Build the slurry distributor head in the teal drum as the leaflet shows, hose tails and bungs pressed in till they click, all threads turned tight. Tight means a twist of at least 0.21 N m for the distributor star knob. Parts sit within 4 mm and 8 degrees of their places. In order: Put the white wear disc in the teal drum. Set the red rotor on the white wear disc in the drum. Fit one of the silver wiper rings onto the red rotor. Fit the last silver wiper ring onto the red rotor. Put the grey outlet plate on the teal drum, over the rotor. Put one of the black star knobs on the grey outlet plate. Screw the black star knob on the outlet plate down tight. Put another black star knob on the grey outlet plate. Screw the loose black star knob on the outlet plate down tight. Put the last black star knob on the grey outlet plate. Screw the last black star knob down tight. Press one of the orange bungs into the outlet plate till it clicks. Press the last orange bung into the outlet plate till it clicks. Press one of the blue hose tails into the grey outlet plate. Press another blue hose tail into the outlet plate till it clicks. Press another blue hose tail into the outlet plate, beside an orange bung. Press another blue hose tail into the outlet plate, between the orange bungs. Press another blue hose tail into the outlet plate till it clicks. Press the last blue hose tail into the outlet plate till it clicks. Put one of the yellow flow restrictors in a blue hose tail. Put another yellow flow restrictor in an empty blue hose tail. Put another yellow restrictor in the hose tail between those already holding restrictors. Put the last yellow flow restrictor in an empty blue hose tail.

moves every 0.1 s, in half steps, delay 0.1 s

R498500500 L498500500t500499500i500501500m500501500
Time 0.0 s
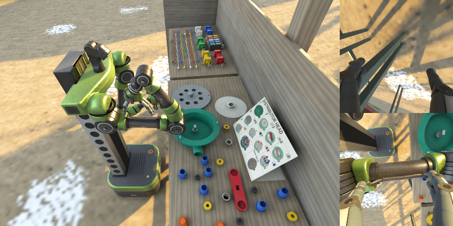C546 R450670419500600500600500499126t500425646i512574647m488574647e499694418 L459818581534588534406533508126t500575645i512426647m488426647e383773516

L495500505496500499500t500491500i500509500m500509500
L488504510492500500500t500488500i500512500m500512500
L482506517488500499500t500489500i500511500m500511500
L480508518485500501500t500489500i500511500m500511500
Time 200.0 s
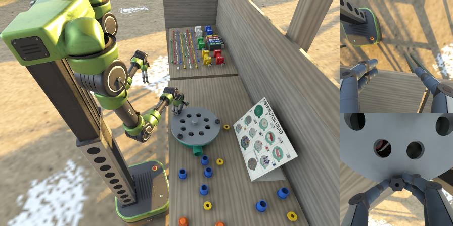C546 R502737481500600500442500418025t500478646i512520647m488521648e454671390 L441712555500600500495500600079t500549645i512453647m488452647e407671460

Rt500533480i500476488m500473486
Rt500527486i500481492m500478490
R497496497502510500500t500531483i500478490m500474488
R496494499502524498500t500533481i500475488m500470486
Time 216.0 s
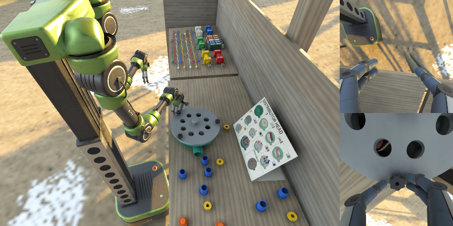C546 R502736481500600500442500419034t500474645i512526646m488526647e454671390 L441712555500600500495500600079t500549645i512453647m488452647e407671460

Rt500503499i500498499m500497499
Rt500516494i500490497m500489496
Rt500530484i500479491m500478490
Rt500538477i500471487m500471486
R497498497500508500500t500536478i500473487
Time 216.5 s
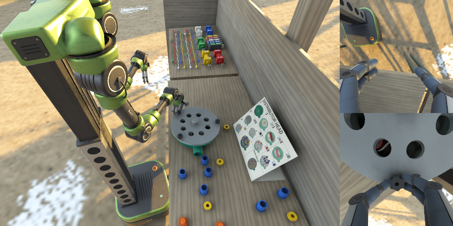C546 R502737481500600500442500419023t500480644i512519646m488520646e454671389 L441712555500600500495500600079t500549645i512453647m488452647e407671460

R497498497500522500500t500536478i500472487m500470486
R497498497500534500500t500536479i500472487
R497498497500544500500
R497498497500548500500
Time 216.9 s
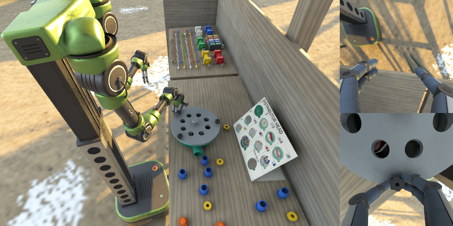C546 R502737481500600500435500424021t500481644i512519645m488520646e454671390 L441712555500600500495500600079t500549645i512453647m488452647e407671460

R497498497500550500500
R497498497500550498500
R497498497500550498500
R497498497500550498500
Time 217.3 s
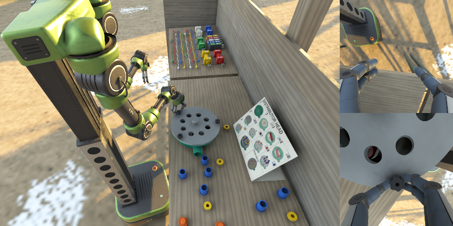C546 R502737481500600500415499447021t500481644i512519645m488520646e454670393 L441712555500600500495500600079t500549645i512453647m488452647e407671460

R497498497500550500500
R497498497500550500500
R497498497500552500500
R497498497500552498500
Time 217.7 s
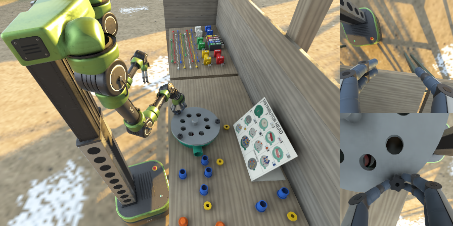C546 R502737481499600499404499472021t500481644i512519645m488520646e455669397 L441712555500600500495500600079t500549645i512453647m488452647e407671460

R497498497500550498500
R497498497500550500500
R497498497500550500500
R497498497500550500500
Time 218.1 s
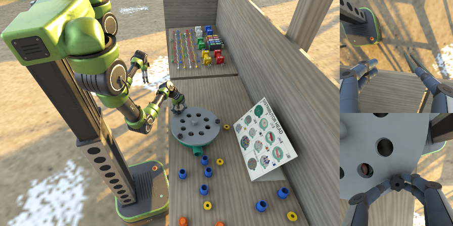C546 R502737481500600500400500496021t500481644i512519645m488520646e456668400 L441712555500600500495500600079t500549645i512453647m488452647e407671460

R497498497500550498500
R497498497500550498500
R498498498500550500500
R498498498500550500500
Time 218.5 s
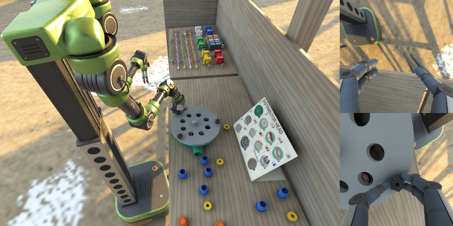C546 R502737480500600500403500523021t500481644i512519645m488520646e457667404 L441712555500600500495500600079t500549645i512453647m488452647e407671460

R498498498500552500500
R498498498500552500500t500533481i500473488m500471487
R498498498500550500500t500529486i500478491m500475490
R498498498498550500500t500525488i500480492m500478491
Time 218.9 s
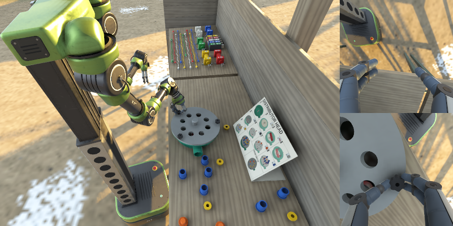C546 R502737480499600500413499549021t500481644i512519645m488520646e459664409 L441712555500600500495500600079t500549645i512453647m488452647e407671460

R498498498498550500500t500529485i500477490m500475489
R498498498498550500500t500526488i500480492m500478491
R498498498500550500500t500527487i500478491m500476490
R498498498500550498500
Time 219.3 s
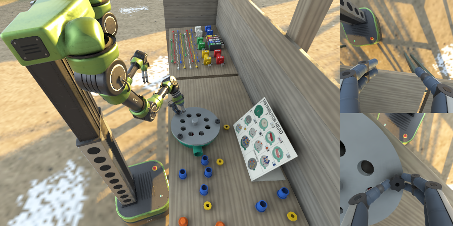C546 R502737480499600499433500574022t500481644i512519646m488520646e462661415 L441712555500600500495500600079t500549645i512453647m488452647e407671460

R499498496500548498500t500531484i500475489m500473488
R499498496500548500500t500527487i500478491m500476490
R499498496500550500500t500531484i500475489m500473488
R498498498500550500500t500534481i500473487m500470486
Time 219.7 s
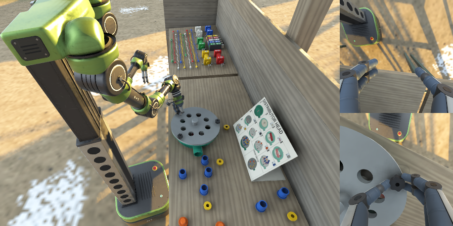C546 R502737480500600500452500588022t500481644i512519646m488520646e463659418 L441712555500600500495500600079t500549645i512453647m488452647e407671460

R499498496500550500500t500535479i500471486m500469485
R499498496498542500500
Rt500535480
hold
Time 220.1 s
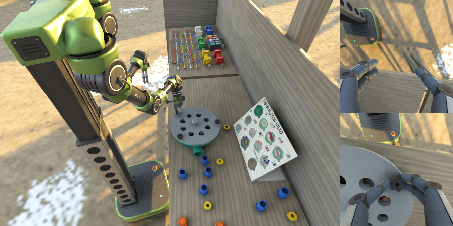C546 R502737480500600500479500598021t500481643i512519645m488520646e466656421 L441712555500600500495500600079t500549645i512453647m488452647e407671460

R501498496500506500500
R498498498500498500500
hold
hold
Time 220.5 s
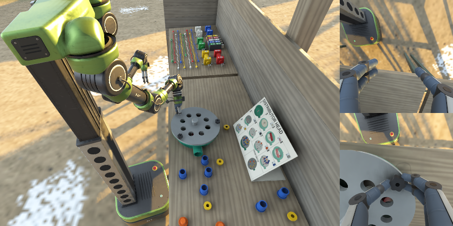C546 R502737480500600500481500598021t500481643i512519645m488520646e466656421 L441712555500600500495500600079t500549645i512453647m488452647e407671460

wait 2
R498500498t500520491i500483494m500482493
Rt500502500i500498500m500498500
Rt500499500i500501500m500501500
R499498496t500498500i500503500m500502500
Rt500497500i500503500m500503500
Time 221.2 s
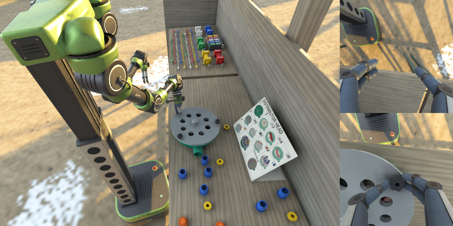C546 R502737480500600499480500598026t500479644i512521646m488522646e466656421 L441712555500600500495500600079t500549645i512453647m488452647e407671460

R499498496500498500500t500493500i500508500m500507500
R498498498500488500500t500490501i500510500m500510500
R500498498502472498500m500508500
R500498500502448498500i500504500m500504500
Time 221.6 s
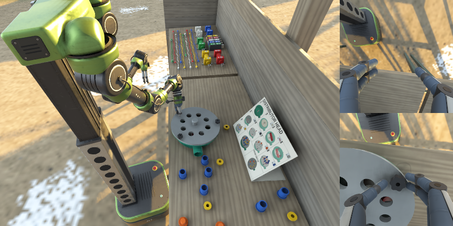C546 R502737480500600500475500597043t500470645i512530646m488531646e466657421 L441712555500600500495500600079t500549645i512453647m488452647e407671460

R500498498500426498500
R500498498500412498500
R500498498498404498500
R500498498498402498500
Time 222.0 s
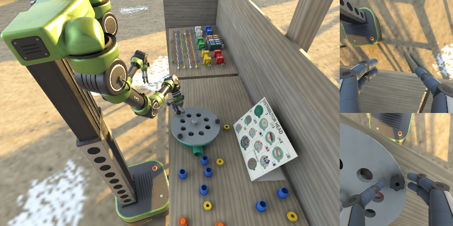C546 R502737480500600500436500577046t500468645i512531646m488532646e461661415 L441712555500600500495500600079t500549645i512453647m488452647e407671460

R500498498498404498500
R501498496500420498500
R499498496500440498500
R499498496500464500500
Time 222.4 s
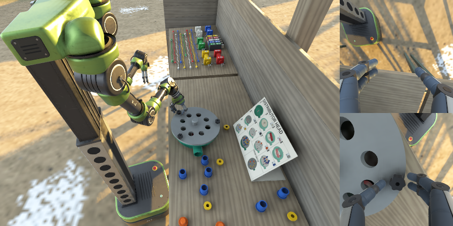C546 R502737480500600500408500539046t500468645i512531646m488532646e458665407 L441712555500600500495500600079t500549645i512453647m488452647e407671460

R498498498
hold
hold
hold
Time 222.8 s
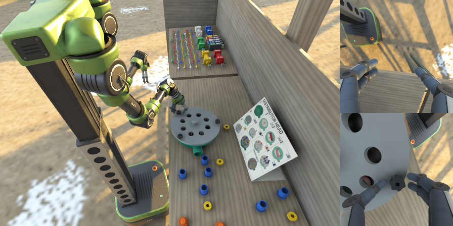C546 R502737480500600500405500532046t500468645i512531646m488532646e457666406 L441712555500600500495500600079t500549645i512453647m488452647e407671460

hold
Rt500508500i500492500m500492500
R498498498500498500500t500511500i500489500m500489500
Rt500511500i500489500m500489500
Rt500511500i500489500m500489500
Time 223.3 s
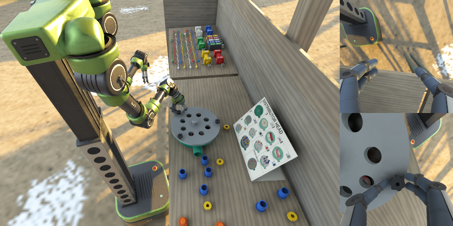C546 R502737480500600500405500531031t500476645i512524646m488524646e457666406 L441712555500600500495500600079t500549645i512453647m488452647e407671460

Rt500503499i500498499m500497499
Rt500516493i500488496m500487495
Rt500530483i500477489m500476489
Rt500536478i500471487m500471486
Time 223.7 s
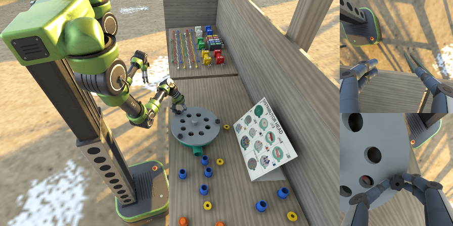C546 R502737480500600500405500531022t500481644i512520646m488521646e457666406 L441712555500600500495500600079t500549645i512453647m488452647e407671460

R498498498502508498500t500534479i500472487
R498498498502524498500t500534479i500470486m500470486
R498498498502538498500t500534480
R498496498500546500500m500469486
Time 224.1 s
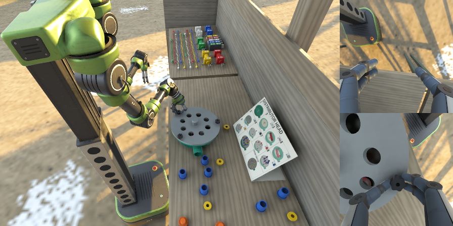C546 R502737480500600501407500538021t500482643i512519645m488521646e458666406 L441712555500600500495500600079t500549645i512453647m488452647e407671460

R498496498500550500500
R498496498500550500500
R498496498500542500500
R498496498500528500500
